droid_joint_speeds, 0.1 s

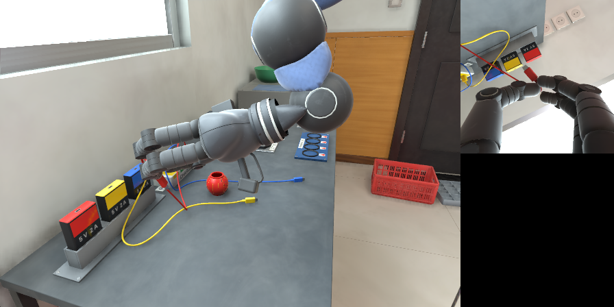R joints 67 17 -102 116 -69 -95 107, 707 98 202, 91 13 -39, 8 87 48, 0, tips 0 -6 158, 15 9 160, -15 16 159. Torso joints 865. Base. Camera 456 440 397, 31 -86 -40, -95 -32 -3

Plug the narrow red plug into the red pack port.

[0.40, -0.36, -0.52, -0.63, 0.25, -0.26, 0.87, 1.00, 0.000, 0.000, 0.000, 0.000, 0.000, 0.000, 0.000, 0.000, 0.000, 0.000, 0.000, -0.001, -0.01]
